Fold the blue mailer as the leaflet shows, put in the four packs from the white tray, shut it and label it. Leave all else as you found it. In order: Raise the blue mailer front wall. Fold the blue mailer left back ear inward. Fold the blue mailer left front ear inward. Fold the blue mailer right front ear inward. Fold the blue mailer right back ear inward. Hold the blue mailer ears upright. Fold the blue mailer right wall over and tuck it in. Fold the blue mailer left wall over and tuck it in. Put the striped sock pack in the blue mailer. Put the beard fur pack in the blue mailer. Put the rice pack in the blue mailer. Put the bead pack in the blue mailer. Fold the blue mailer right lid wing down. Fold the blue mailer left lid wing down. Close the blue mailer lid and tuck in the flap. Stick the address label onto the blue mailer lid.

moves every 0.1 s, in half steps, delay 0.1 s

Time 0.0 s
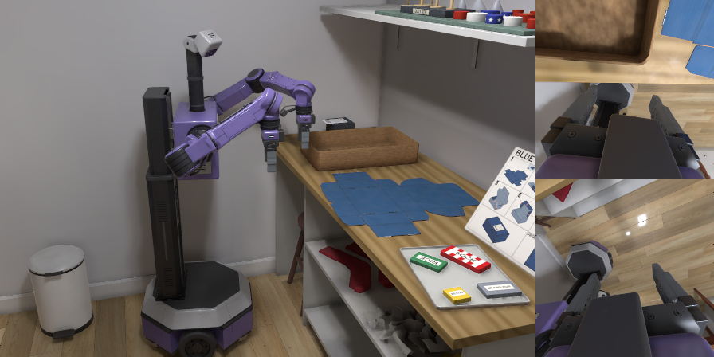C521 R503651664500600500511500401094e433638641 L535666768500600500511500401094e487612837

hold
R500494500 L500494500
R500480500e500482500 L500480500e500482500
R500462500e500462500 L500462500e500462500
R498444501e500446500 L500446500e500446500
R498438501e501440502 L498440501e499442498
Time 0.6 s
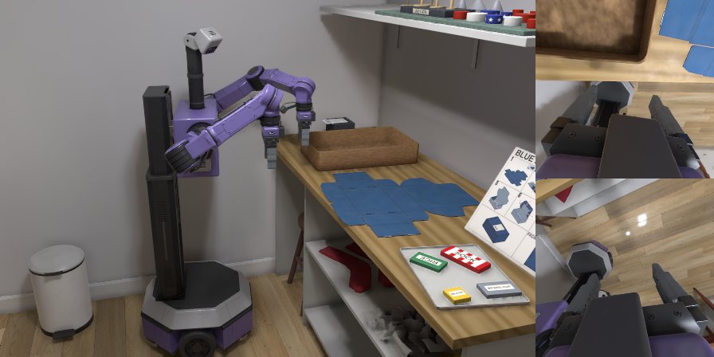C521 R503647664500600500511500401094e433635641 L535661768500600500511500401094e487609836

R500440500e503444501 L498440501e497446499
R500450500e500450500 L501450502e500450500
R501468502e499466498 L500468500e504462503
hold
L500498500
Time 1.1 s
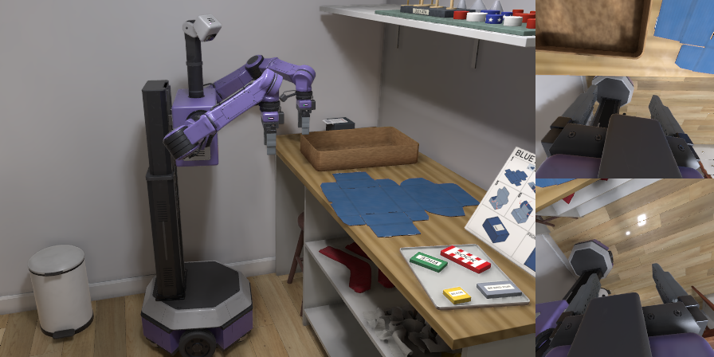C521 R503636664500600500511500401094e433623641 L535650768500600500511500401094e487598836

hold
hold
hold
hold
B500500496
R500500500 B500500488
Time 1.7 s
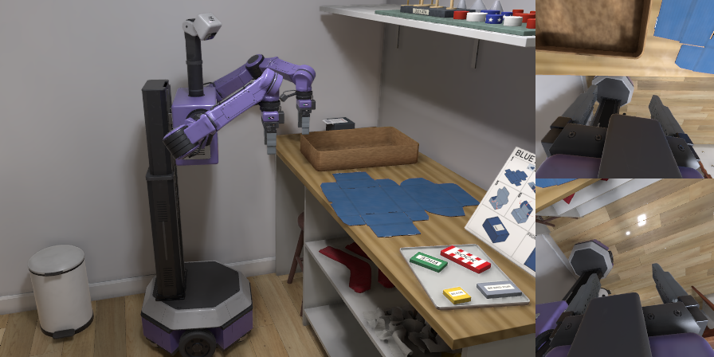C521 R503636664500600500511500401094e433623641 L535650768500600500511500401094e487597837

B501500479
B501500470
R498500497 B501500462
L499500498 B501500454
B501500446
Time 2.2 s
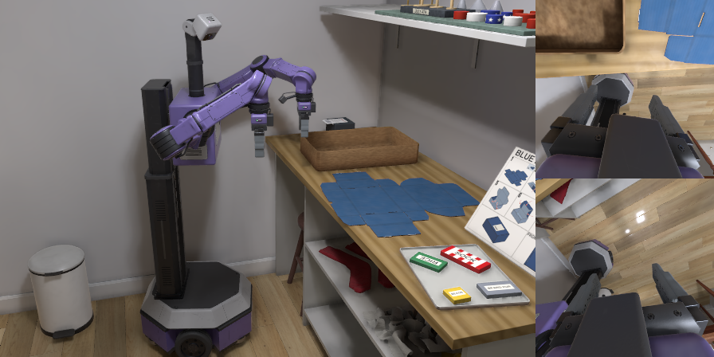C521 R492636656500600500501500400094e423623640 L535650756500600500501500400094e493597831

B501500440
R497500499 L499498498 B502500434
B502500428
B502500423
B502500419
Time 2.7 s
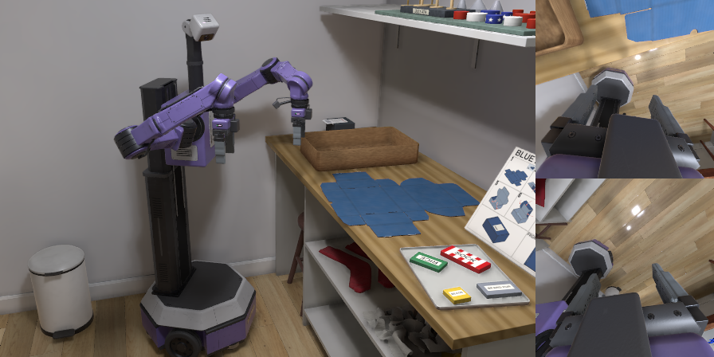C521 R464636641500600500478500402094e394623641 L528650729500600500478500402094e504597812

B502500417
L500500500 B502500414
B502500413
B503500412
B503500412
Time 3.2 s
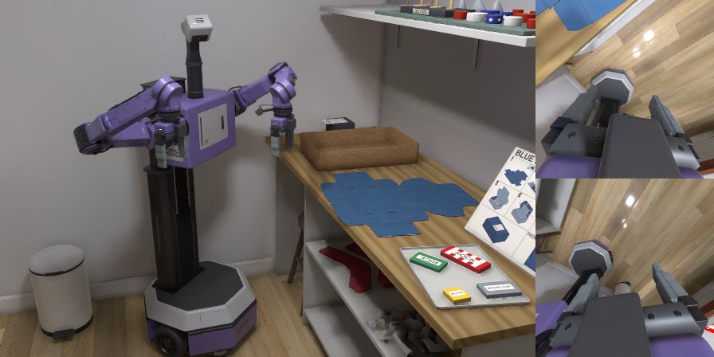C521 R423636632500600500450500413094e358623653 L511650696500600500450500413094e513597783

B502500413
B502500415
B502500419
B502500423
B502500428
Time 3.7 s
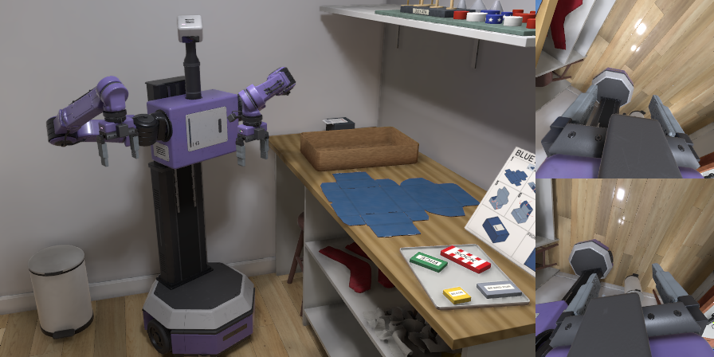C521 R382636635500600500427500432094e325623676 L485650671500600500427500432094e513597753

B502500434
B502500440
B501500447
B501500454
R503498501 B501500462
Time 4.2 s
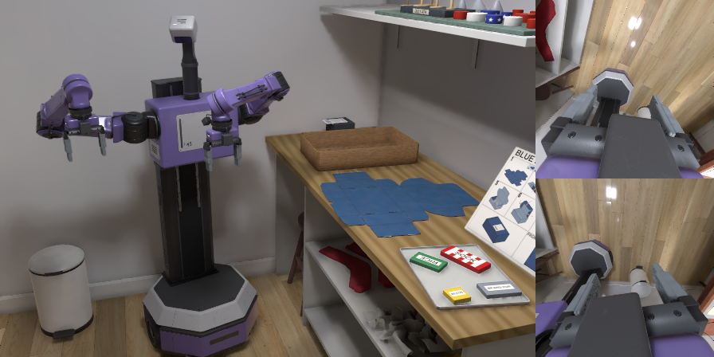C521 R354636646500600500414500450094e307623699 L462650657500600500414500450094e506597731

L503500501 B501500470
B501500479
R502500499 B500500488
R503500498 L504500503 B501500496
B506500500
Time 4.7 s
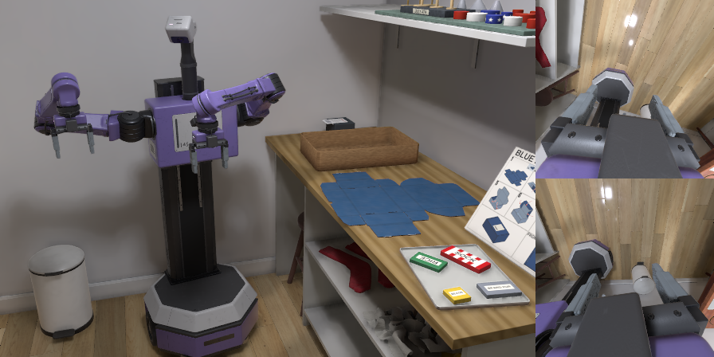C521 R344636651500600500410500457094e300623709 L453650654500600500410500457094e502597722

B514500502
B522500502
B530500502
B537500502
B544500503
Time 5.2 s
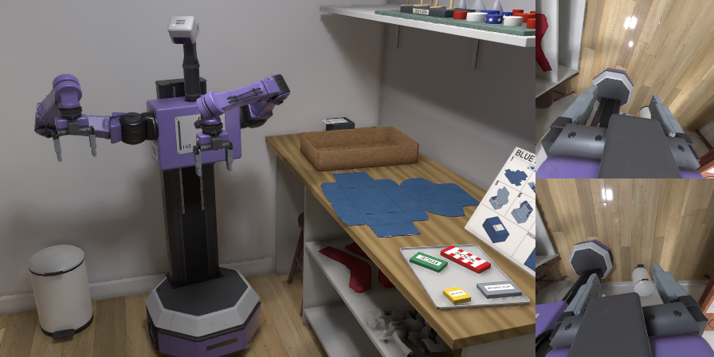C521 R349636641500600500410500457094e304623701 L458650646500600500410500457094e507597715

B551500504
R502500499 B557500504
B563500504
B567500505
B570501506
